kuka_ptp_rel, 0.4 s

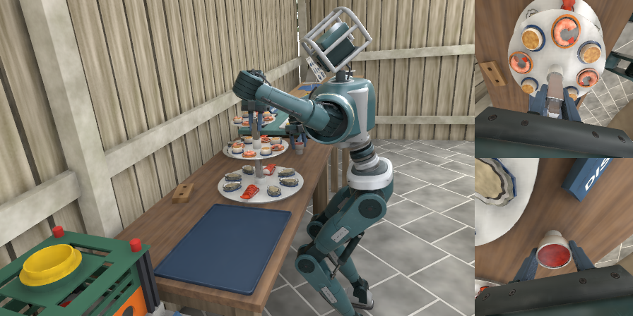R joints 76 84 -93 132 -92 77 -88, 279 -296 824, -13 14 -98, -71 -71 -1, 57. L joints 125 29 -102 113 -63 96 -14, 361 117 1043, 1 21 -98, -100 4 0, 26. Torso joints 334. Base. Camera -141 1450 1446, 39 -86 -35, -92 -37 -10

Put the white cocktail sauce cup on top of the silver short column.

R: GRIP(47.6)
L: PTP_REL {A1 -0.01, A2 -0.04, A3 -0.01, A4 -0.02, A5 -0.07, A6 0.04, A7 0.03}
L: GRIP(45.7)
